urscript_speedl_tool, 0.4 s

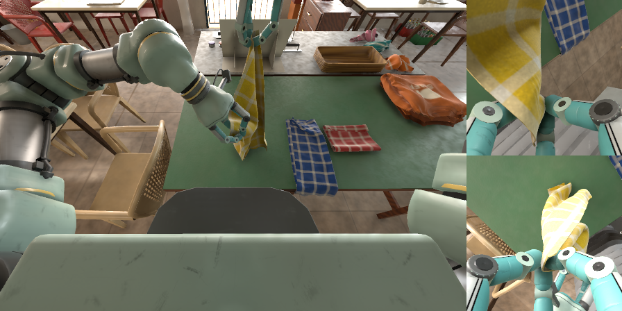R 41 166 416, -9 99 10, 30 12 -95, 0, tips 0 -9 143, 6 4 143, -7 3 143. L 17 329 271, 57 82 -4, 82 -57 9, 0, tips 0 8 143, 5 -4 142, -5 -1 142. Base. Head 0 58. Camera 1389, 0 85 53, 100 0 0

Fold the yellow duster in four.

speedl(in_tool([-0.024, -0.049, 0.008, 0.04, 0.06, 0.16]), a=5) # right
rq_move(206) # right
set_thumb([0.000, 0.000, 0.000]) # right
set_index([0.000, 0.000, 0.000]) # right
set_middle([0.000, 0.000, 0.000]) # right
speedl(in_tool([-0.035, 0.016, -0.081, 0.30, 0.14, -0.42]), a=5) # left
rq_move(207) # left
set_thumb([0.000, 0.000, 0.000]) # left
set_index([-0.002, 0.002, -0.002]) # left
set_middle([0.000, 0.000, 0.000]) # left
set_base([0.000, 0.000, 0.000])
set_head([0.00, 0.00])
